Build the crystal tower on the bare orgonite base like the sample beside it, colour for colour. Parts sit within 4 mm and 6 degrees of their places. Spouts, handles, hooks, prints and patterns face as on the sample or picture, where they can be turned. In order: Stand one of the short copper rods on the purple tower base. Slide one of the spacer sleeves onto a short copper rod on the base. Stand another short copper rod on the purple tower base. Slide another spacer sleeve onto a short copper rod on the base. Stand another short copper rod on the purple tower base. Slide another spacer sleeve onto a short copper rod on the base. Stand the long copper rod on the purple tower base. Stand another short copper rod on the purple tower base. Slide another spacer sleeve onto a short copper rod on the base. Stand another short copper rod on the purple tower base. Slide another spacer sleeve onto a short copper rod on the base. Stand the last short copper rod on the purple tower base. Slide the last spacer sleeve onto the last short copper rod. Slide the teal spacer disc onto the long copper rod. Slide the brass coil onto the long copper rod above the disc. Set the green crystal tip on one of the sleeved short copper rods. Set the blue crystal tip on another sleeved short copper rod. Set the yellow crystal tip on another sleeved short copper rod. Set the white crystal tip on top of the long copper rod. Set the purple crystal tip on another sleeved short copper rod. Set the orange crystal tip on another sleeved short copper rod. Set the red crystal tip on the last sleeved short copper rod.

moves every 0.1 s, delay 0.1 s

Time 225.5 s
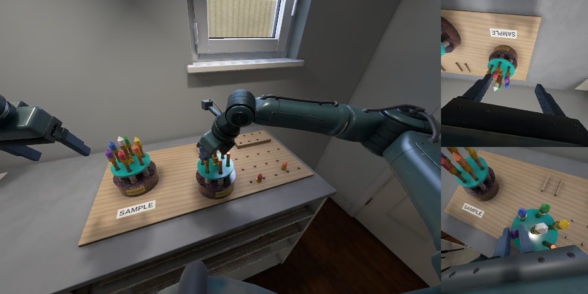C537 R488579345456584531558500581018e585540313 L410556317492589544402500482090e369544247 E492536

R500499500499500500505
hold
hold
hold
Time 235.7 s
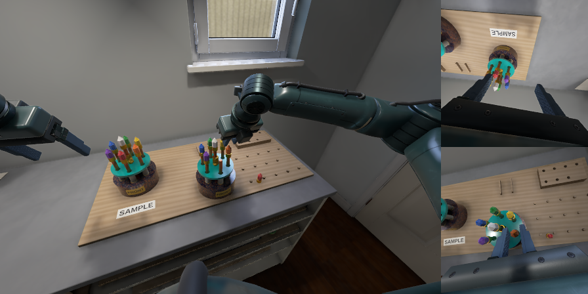C537 R510569354481585550593500536022e592535310 L410556318492589545402500483090e369544247 E492536

R535519506500517500500e517505491
R538533505500519499500e517510491
R538535505500520500509
R538537505500520500500
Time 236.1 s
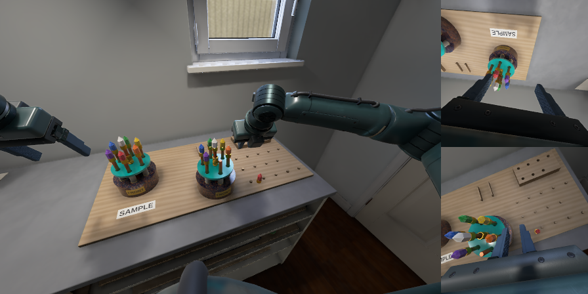C537 R523578356493585553599500514022e598537307 L410556318492589545402500483090e369545247 E492536

R537539505500519500500
R531543504500515499500
R523544503500511499500
R513538501500506500500
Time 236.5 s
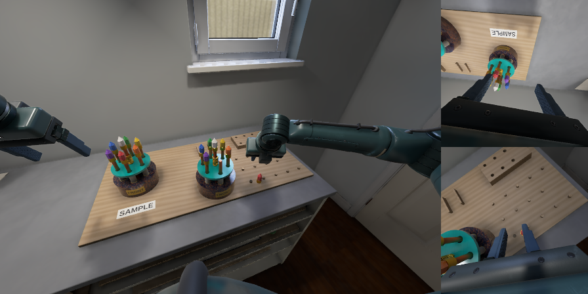C537 R537596358506585552599500489031e604545303 L410556318492589544402500482090e369545247 E492536

R505527500500503500500
R501514500
hold
hold
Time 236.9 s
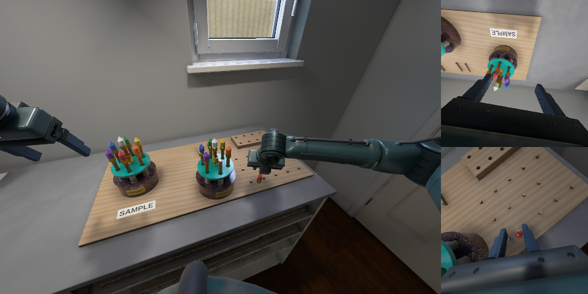C537 R540605358508585552599500485031e604550302 L410556317492589544402500482090e369545247 E492536

hold
R501505498500501500500
R503511497500502500500
R503517498500502500500
R502519499
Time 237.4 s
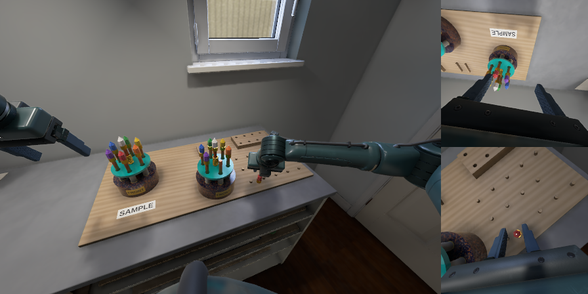C537 R541608357509585552599500483031e604551302 L410556318492589544402500482090e369544247 E492536

R500518499
R500515500
R500509500
hold
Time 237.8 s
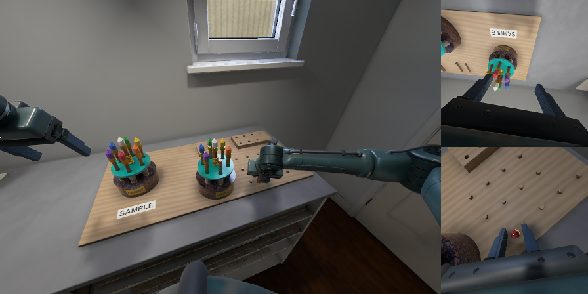C537 R541615357509585552598500482031e604554302 L410556318492589544402500482090e369545247 E492536

hold
R499499500500500500479
hold
hold
R500500500
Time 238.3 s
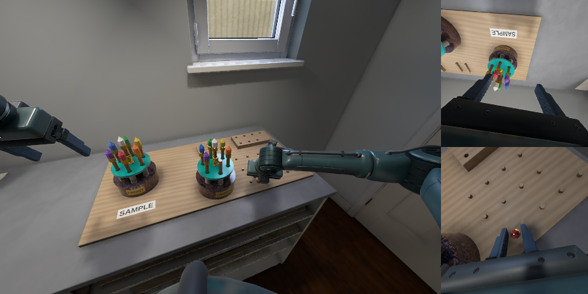C537 R541615357509585552598500482022e604555302 L410556318492589544402500482090e369545247 E492536

hold
hold
R500500500500500500494
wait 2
R500492500
R499482499e501489501
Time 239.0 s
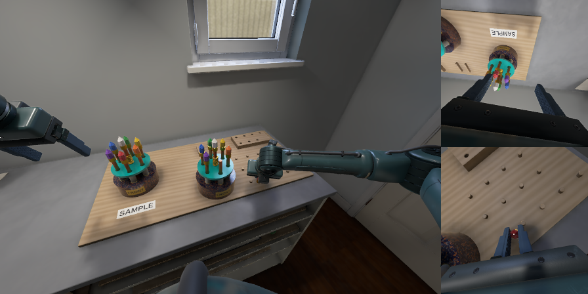C537 R541615357509585552598500482015e604555302 L410556318492589544402500482090e369544247 E492536

R494470497500497500500
R487463494500494500500
R476461489500489500500
R467465485500485500500
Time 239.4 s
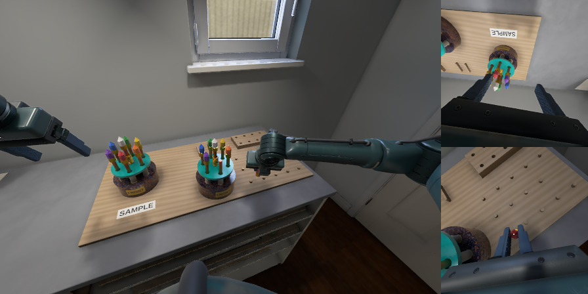C537 R537602356506585553599500488015e604549302 L410556318492589545402500482090e369544247 E492536

R462467482500483500500
R461468481500482500500
R461468481500482500500
R462468482499482500500
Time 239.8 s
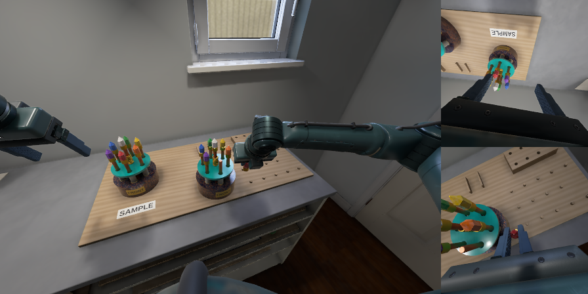C537 R521588348493585553599500514015e599544306 L410556318492589544402500482090e369545247 E492536

R463469483499483500500e483481509
R466472484500485501500
R474478487500488501500
R482484490500492500500
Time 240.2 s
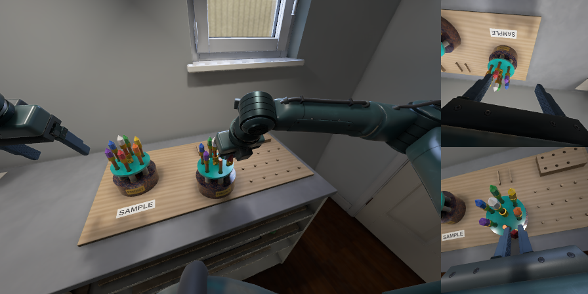C537 R506575341481585550593500536015e592536310 L411555317492589544402500483090e369544247 E492536

R491492495500496500500
hold
R500500501
hold
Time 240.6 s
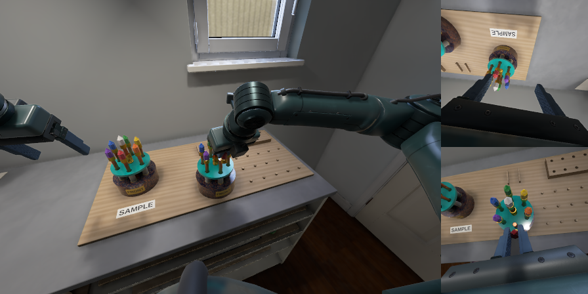C537 R503572339478585548591500541015e589534311 L410555318492589544402500483090e369544247 E492536

hold
hold
R497501505
R495502510
R494504513
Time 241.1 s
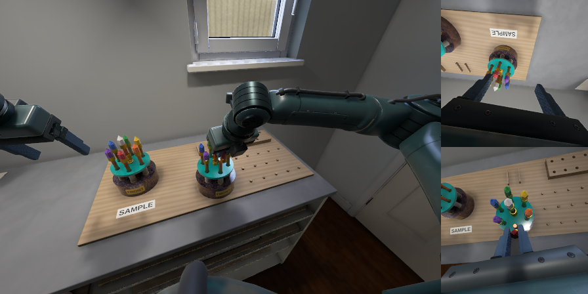C537 R502572341478585548591500541015e588534312 L410555317492589544402500482090e369544247 E492536

R495505511
R496506507
R498507502
R500508500
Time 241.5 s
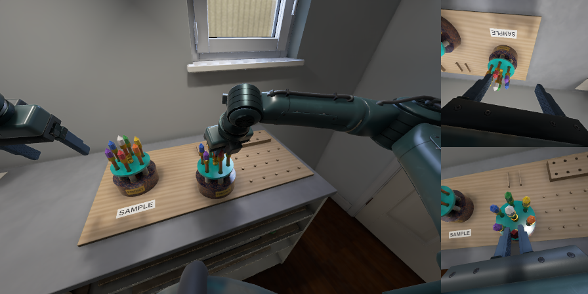C537 R500574344478585548591500541015e586535312 L410555317492589544402500482090e369544247 E492536

R500509500
R500511499
R500511499
R500508499
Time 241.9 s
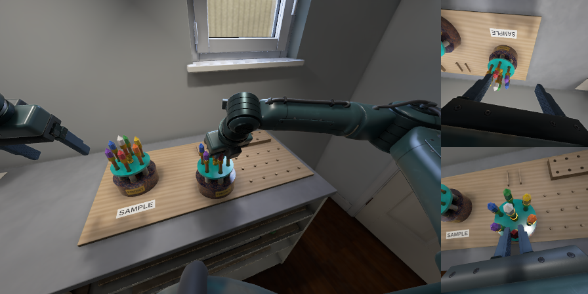C537 R500578344478584549591500541015e586537313 L410555318492589545402500482090e369544247 E492536

hold
hold
R500503500
R500501500
R500500500
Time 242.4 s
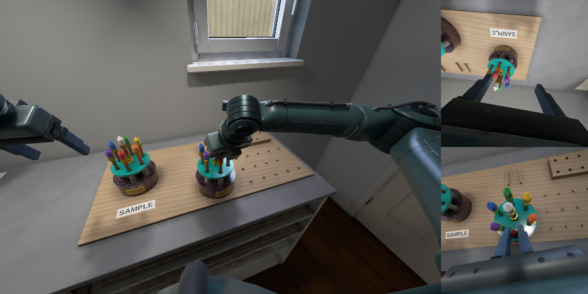C537 R500578344478584549591500541015e586537313 L410555318492589545402500482090e369544247 E492536

R500500500499500500510
R500500500500500500507
hold
hold
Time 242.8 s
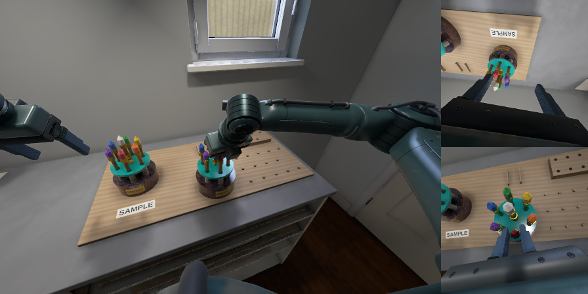C537 R500578344478585549591500541022e586537313 L410555317492589544402500482090e369544247 E492536

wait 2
R500490500
R500480499
R501466498
R503456495500500500540
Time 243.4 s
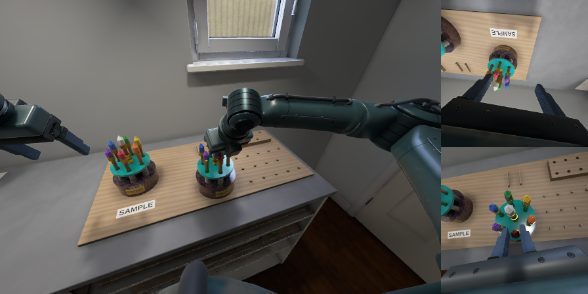C537 R500574344478585549591500541022e586535312 L410555317492589544402500482090e369544247 E492536

R506453488499500500540
R508456482499500500540
R508467483500500500540
R506478487500500499540e504484495
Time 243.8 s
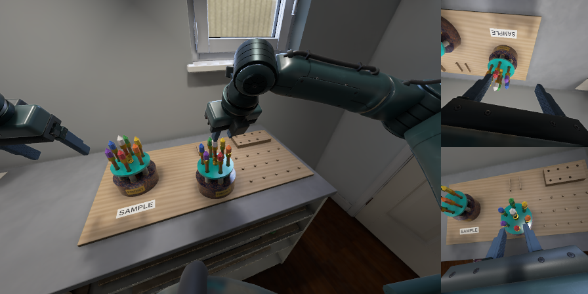C537 R502556339478585548591501541040e587527311 L410555318492589544402500483090e369544247 E492536

R503489493500500499540e502489497
R501496498500500500532e501497499
hold
hold
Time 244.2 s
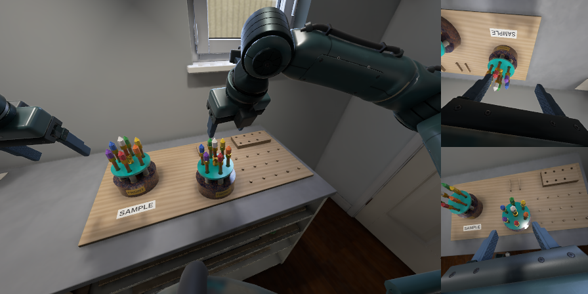C537 R504550335478585548591500541076e588523309 L410556318492589544402500482090e369544247 E492536

hold
hold
hold
hold
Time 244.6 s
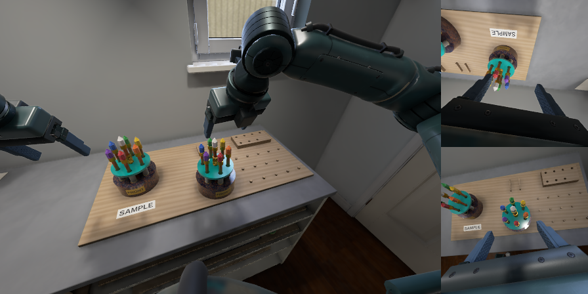C537 R504550336478585548591500541090e588523309 L410556317492589544402500482090e369544247 E492536

hold
hold
hold
hold
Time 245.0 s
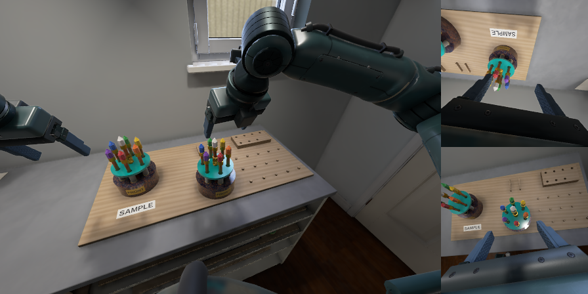C537 R504550336478585548591500541090e588523309 L410556318492589544402500482090e369544247 E492536

hold
hold
hold
hold
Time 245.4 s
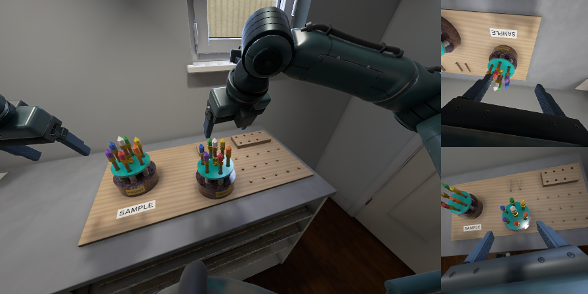C537 R504550336478585548591500541090e588523309 L410556318492589544402500482090e369544247 E492536

done
